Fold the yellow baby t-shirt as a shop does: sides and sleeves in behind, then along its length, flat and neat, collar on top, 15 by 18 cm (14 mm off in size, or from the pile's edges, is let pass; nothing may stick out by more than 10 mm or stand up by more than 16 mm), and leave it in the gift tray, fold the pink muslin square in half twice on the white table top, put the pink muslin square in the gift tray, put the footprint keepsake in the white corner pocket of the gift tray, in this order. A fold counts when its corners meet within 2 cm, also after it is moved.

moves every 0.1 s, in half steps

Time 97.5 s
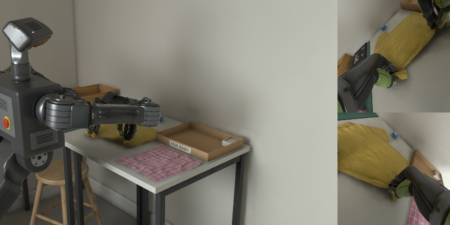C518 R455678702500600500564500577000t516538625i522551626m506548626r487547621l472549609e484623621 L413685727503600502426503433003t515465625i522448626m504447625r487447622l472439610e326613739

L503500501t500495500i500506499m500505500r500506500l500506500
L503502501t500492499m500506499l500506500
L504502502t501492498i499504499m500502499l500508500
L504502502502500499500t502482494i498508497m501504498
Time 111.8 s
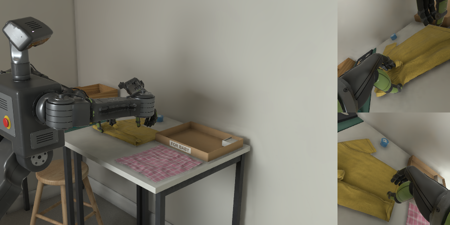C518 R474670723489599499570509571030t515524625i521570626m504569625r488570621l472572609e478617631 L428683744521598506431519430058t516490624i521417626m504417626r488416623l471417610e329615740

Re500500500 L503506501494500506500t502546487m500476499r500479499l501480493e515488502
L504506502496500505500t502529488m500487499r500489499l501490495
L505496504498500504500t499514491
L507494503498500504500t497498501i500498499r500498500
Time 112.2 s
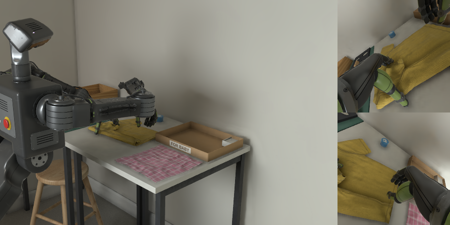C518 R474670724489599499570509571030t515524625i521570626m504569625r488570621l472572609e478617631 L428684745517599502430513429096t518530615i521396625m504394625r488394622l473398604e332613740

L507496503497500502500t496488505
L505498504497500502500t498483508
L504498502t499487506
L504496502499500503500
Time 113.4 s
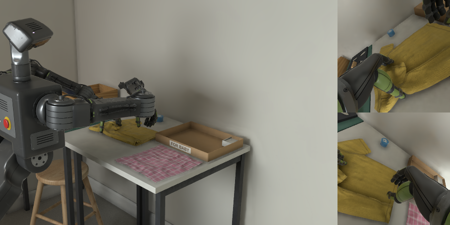C518 R474670724489599499570509571030t515524625i521570626m504569625r488570621l472572609e478617631 L431684748512599497430507429096t515513623i521398625m504394625r487393622l472396602e336611740

L506496501
L506496501
L507498503498500501500
L505498504
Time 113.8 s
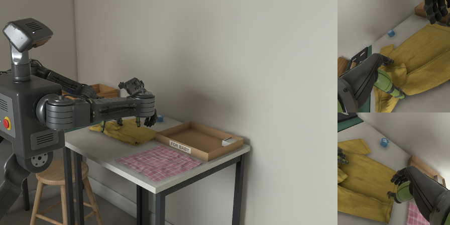C518 R474670724489599499570509571030t515524625i521570626m504569625r488570621l472572609e478617631 L433684749512599496430506429096t515513623i521398625m504394625r487393622l472396602e337611740

L504498502
L504498502
L504498502
L504498502501500502500
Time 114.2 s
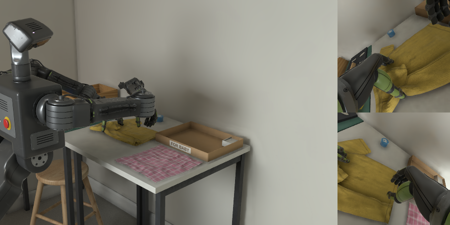C518 R474670724489599499570509571030t515524625i521570626m504569625r488570621l472572609e478617631 L433684750512599496430506429096t515513623i521398625m504394625r487393622l472396602e338611740

L504498502
L504496502
L506496501498500501500
L506496501
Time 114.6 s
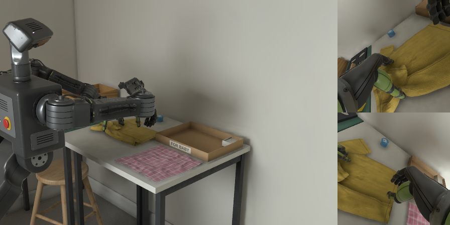C518 R474670724489599499570509571030t515524625i521570626m504569625r488570621l472572609e478617631 L435684751511599496430504429096t515513623i521398625m504394625r487393622l472396602e339610740

L504498502
L504498502
L504498502
hold
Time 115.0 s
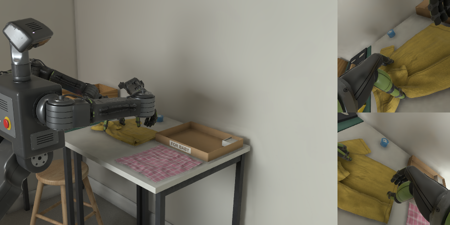C518 R474670724489599499570509571030t515524625i521570626m504569625r488570621l472572609e478617631 L435684752511599495430504429096t515513623i521398625m504394625r487393622l472396602e340610740

hold
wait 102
L500490496502500499500
L496484493503500498500
L492478491502500496500
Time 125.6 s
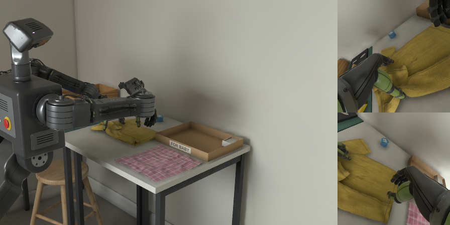C518 R474670724489599499570509571030t515524625i521570626m504569625r488570621l472572609e478617631 L435682751512599497430506429096t515513623i521398625m504394625r487393622l472396602e339610740

L493474488502500496500
L494472490503500498500e493484500
L492472491503500498500
L492472491
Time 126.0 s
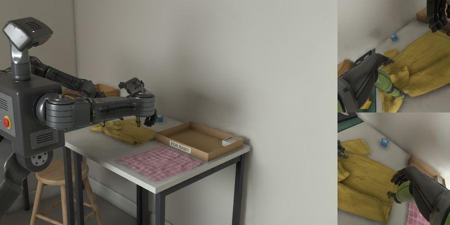C518 R474670723489599499570509571030t515524625i521570626m504569625r488570621l472572609e478617631 L433677750514599499430509429096t515513623i521398625m504394625r487393622l472396602e336607740

L492474491502500499500
L495476491
L496480493502500499500
hold
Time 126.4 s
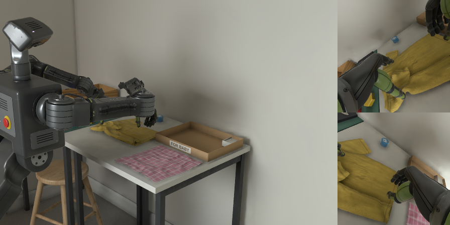C518 R474670724489599498570509571030t515524625i521570626m504569625r488570621l472572609e478617631 L432672749515599500430510429096t515513623i521398625m504394625r487393622l472396602e334606740

hold
L501498497
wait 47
L504498502502500499500
L509498506505500497500
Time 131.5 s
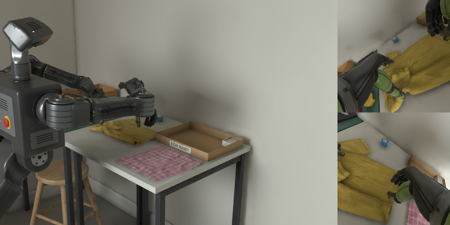C518 R474670724489599499570509571030t515524625i521570626m504569625r488570621l472572609e478617631 L432673749515599500430510429096t515513623i521398625m504394625r487393622l472396602e334606740

L512502509508500497500
L514506508508500497500
L512508509510498496500
L510508508511498495500
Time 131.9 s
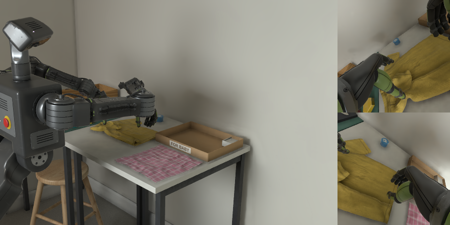C518 R474670724489599499570509571030t515524625i521570626m504569625r488570621l472572609e478617631 L435674752517598506431517430096t515513623i521398625m504394625r487393622l472396602e336608740

L507512503508500497500
L504516500506500499500
L501520497
L499522498
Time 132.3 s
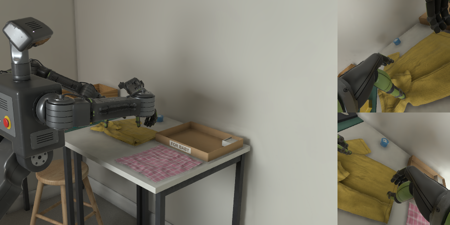C518 R474670724489599499570509571030t515524625i521570626m504569625r488570621l472572609e478617631 L436677753518598511431521430096t515513623i521398625m504394625r487393622l472396602e338611740

L499520498e507508500
L501516497e509506499
L501506497e507500500
Le504498500
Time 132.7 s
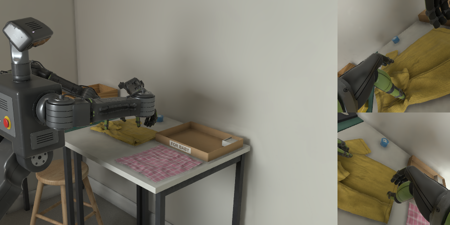C518 R474670724489599499570509571030t515524625i521570626m504569625r488570621l472572609e478617631 L436682753519598511431521430096t515513623i521398625m504394625r487393622l472396602e339612740

L499500498
Lt500499500
hold
hold
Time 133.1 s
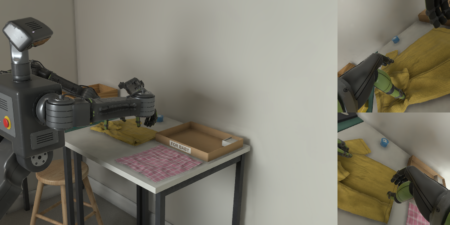C518 R474670723489599499570509571030t515524625i521570626m504569625r488570621l472572609e478617631 L436682753518598511431520430096t515513623i521398625m504394625r487393622l472396602e339612740

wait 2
L500498496
L497498495t500498500
L495498491
L491500489
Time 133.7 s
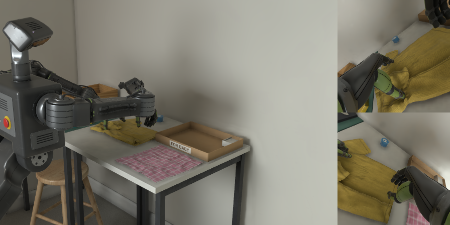C518 R474670724489599499570509571030t515524625i521570626m504569625r488570621l472572609e478617631 L436682752518598511431520430096t515511623i521398625m504394625r487393622l472396602e338612740

L490500487t500499500
L489498486
L487498487t501498501
L489500486
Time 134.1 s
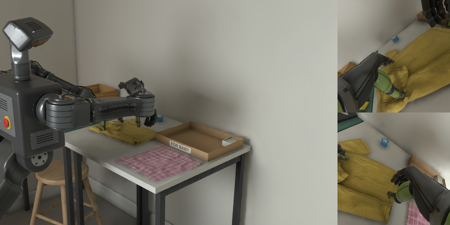C518 R474670724489599499570509571030t515524625i521570626m504569625r488570621l472572609e478617631 L433682750518598511431521430096t515508623i521398625m504394625r487393622l472396602e336612740

L490500487
L491500489
L492500491
Lt500502499
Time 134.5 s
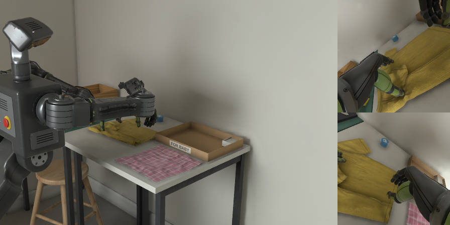C518 R474670723489599499570509571030t515524625i521570626m504569625r488570621l472572609e478617631 L431682748518598511431521430095t516506624i521398625m504394625r487393622l472396602e334613740

L497500495
hold
hold
hold
hold
hold
Lt500501500
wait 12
Lt499502499
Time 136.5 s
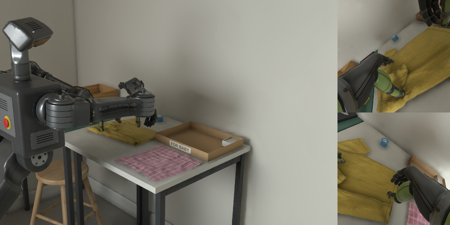C518 R474670723489599499570509571030t515524625i521570626m504569625r488570621l472572609e478617631 L431682747518598511431520430095t516506623i521398625m504394625r487393622l472396602e334613740

hold
Lt499502500
hold
hold
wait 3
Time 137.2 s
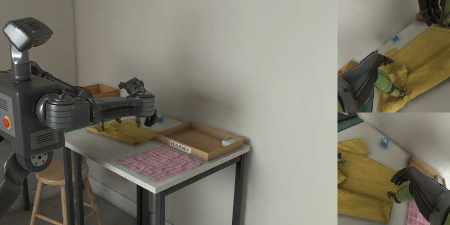C518 R474670723489599499570509571030t515524625i521570626m504569625r488570621l472572609e478617631 L431682747518598511431520430095t516506624i521398625m504394625r487393622l472396602e334613740

Lt500502499
hold
hold
hold
Lt500501500
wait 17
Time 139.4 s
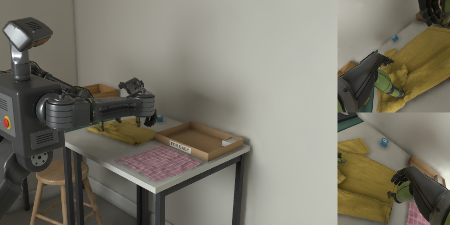C518 R474670723489599499570509571030t515524625i521570626m504569625r488570621l472572609e478617631 L431682747518598511431520430096t516506624i521397625m504394625r487393622l472396602e334613740

L502488499
L503476501500500500500
L504468502497498502500t500502500
L505464504493498507500t500504500
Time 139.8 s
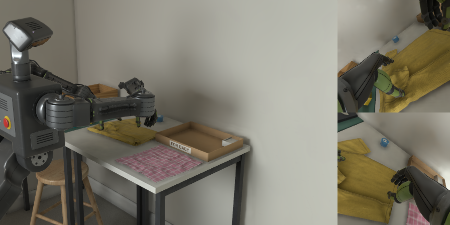C518 R474670724489599498570509571030t515524625i521570626m504569625r488570621l472572609e478617631 L431678748517598509431519430096t516508623i521397625m504394625r487393622l472396602e334611740

L508464509489498509500t500504500
L509466511487496510500
L509470511487496510500e524468497
L509474511489496509500
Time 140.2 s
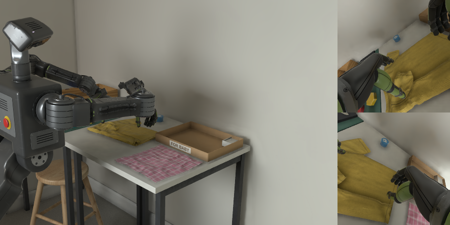C518 R474670724489599499570509571030t515524625i521570626m504569625r488570621l472572609e478617631 L433672750511599502432509427096t516512623i521397625m504394625r487393622l472396602e337604740

L509480511491496508500
L505484509493498507500
L502490503
hold
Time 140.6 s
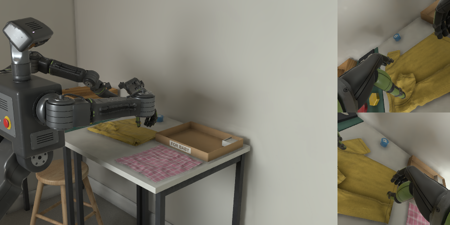C518 R474670724489599499570509571030t515524625i521570626m504569625r488570621l472572609e478617631 L434669752505600495433500426096t516512623i521397625m504394625r487393622l472396602e340602739

hold
L501498497 B501500500
B508501500
B521502499
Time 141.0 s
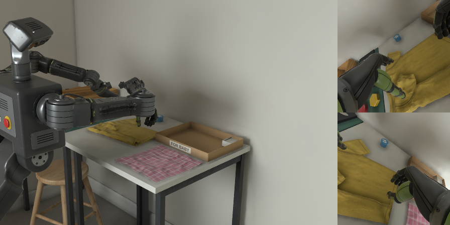C518 R475669725489599499570508571030t515524625i521570626m504569625r488570621l472572609e479617632 L435668753506600496433500426096t516512623i521397625m504394625r487393622l472396602e340602740

B533503498
B539503497
B538503498
B529502499
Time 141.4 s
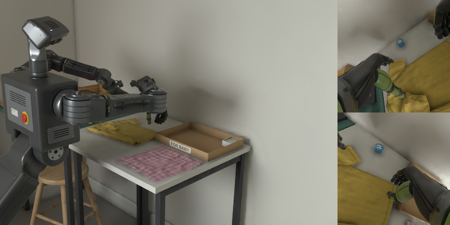C518 R487671738488599498571510570030t515524625i521570626m504569625r488570621l472572609e489617643 L448670767505600495433499426096t516512623i521397625m504394625r487393622l472396602e351602752

B515501499
hold
hold
hold
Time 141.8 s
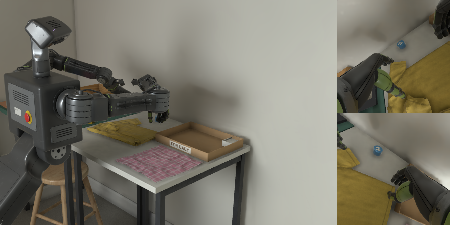C518 R488669738489599499571509570030t515524625i521570626m504569625r488570621l472572609e492617645 L448668767505600495433500426096t516512623i521397625m504394625r487393622l472396602e353601755

hold
hold
hold
hold
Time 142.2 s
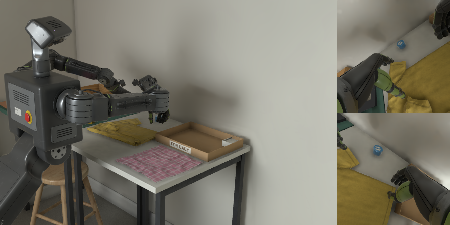C518 R488670739489599498571509570030t515524625i521570626m504569625r488570621l472572609e491617646 L449669767505600495433500426096t516512623i521397625m504394625r487393622l472396602e354602755

hold
hold
R501500497500498500500t500501500i500499500m500499500r500499500l500499500 L507498503500502500500t500498500i500501500m500502500r500502500l500502501
R502502499501496497500 L514498510501504502500t499489501i500511500m500512500r500512500l500509505
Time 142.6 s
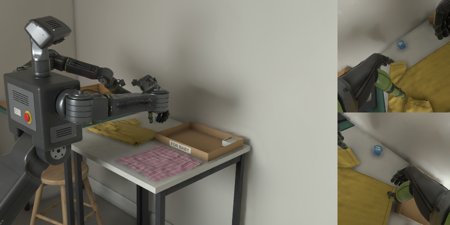C518 R488670738489599498570509571029t515525625i521569626m504569625r488570621l472572609e491617645 L449669768505600495432500427096t516510624i521399626m504395625r488395622l472397603e354602755

R502504499501496497500 L517500513501506502500t499485501m500512500l500508504
R502504499501496497500 L517500513501508502500t500486501i500508499m500512500r500511500l501507503
R503504498500496496500 L517500513501508502500t500488500i500509499m500512500r500511500l501508503
R502504499501496494500 L517500513501506502500t500488500i500512500m500512500r500511500l500512502
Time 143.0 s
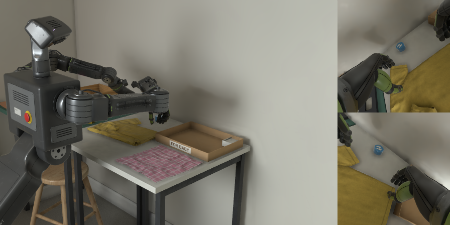C518 R489671739492600498568507573028t515525625i521569625m504568625r488569621l472572609e491618645 L452669771503600495428499430069t515494625i521411625m504410625r488409622l473407608e358602755

R499504498502494496500 L516502511501506502500t500487500i500512500m500512500r500511500l500517502
R501506497501494497500 L515502512501508502500t500489500i500512500m500512500r500512500l500513500
R501506497500494496500 L515504512501508502500t500498500i500501500m500501500r500507500l500504500
R501506497501494494500 L515504509503508501500t501492498i500505499m500502499r500506500l500502500
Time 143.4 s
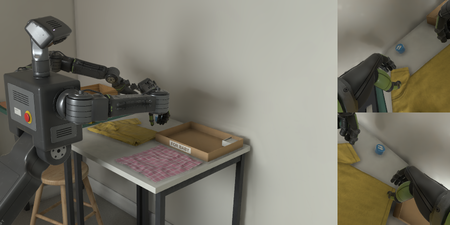C518 R489673739495600498565504576028t515525625i521569625m504568625r488569621l472572609e492618645 L456671775501600496424498435044t515482625i521423625m504422625r488423622l472423609e361604754

R499506498 L511504507503508501500t500500499i500501500m500501500
R499508498501498497500 L509506506501506502500t500492499i500506500m500505500
R499508498 L510510505501504502500t499501501i500501501
R501510497499498498500 L510512505503504501500t500496500i500502500m500501500
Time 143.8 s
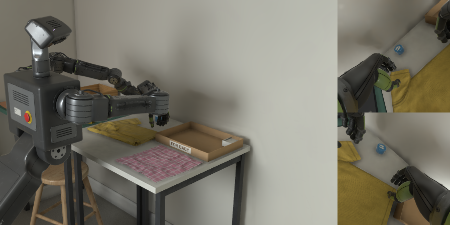C518 R489675739497600499563503577028t515525625i521569625m504568625r488569621l472571609e492619645 L458673776500600496421498438034t515477624i521428625m504426625r488426622l472424609e364605754

R501510497 L509514506503504501500t500503501i500499500m500501500
R499510498502498499500 L508514505503504501500
R499510498502496499500 L508514502503504501500
R501510497 L506514501501504502500t500501500e517504497
